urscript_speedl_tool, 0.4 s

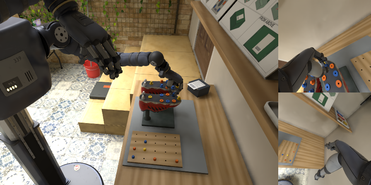R -105 231 415, 0 100 0, 89 0 -45, 96, tips 15 -12 123, 21 106 124, 4 106 125, -13 107 122, -28 104 102. L 188 587 756, 0 100 0, -100 0 -1, 7, tips 15 -34 124, 24 -57 125, 6 -56 125, -10 -42 58, -22 -42 53. Base. Camera 843, 0 61 79, 100 0 0

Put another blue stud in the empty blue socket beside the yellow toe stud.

speedl(in_tool([0.000, 0.000, 0.000, 0.00, 0.00, 0.00]), a=5) # right
rq_move(0) # right
set_thumb([0.000, 0.000, 0.000]) # right
set_index([0.000, 0.000, 0.000]) # right
set_middle([0.000, 0.000, 0.000]) # right
set_ring([0.000, 0.000, 0.000]) # right
set_little([0.000, 0.000, 0.000]) # right
speedl(in_tool([-0.110, -0.030, 0.017, 0.01, -0.02, -0.03]), a=5) # left
rq_move(255) # left
set_thumb([0.000, 0.000, 0.000]) # left
set_index([0.000, 0.000, 0.000]) # left
set_middle([0.000, 0.000, 0.000]) # left
set_ring([0.000, 0.000, 0.000]) # left
set_little([0.000, 0.000, 0.000]) # left
set_base([0.000, 0.000, 0.000])
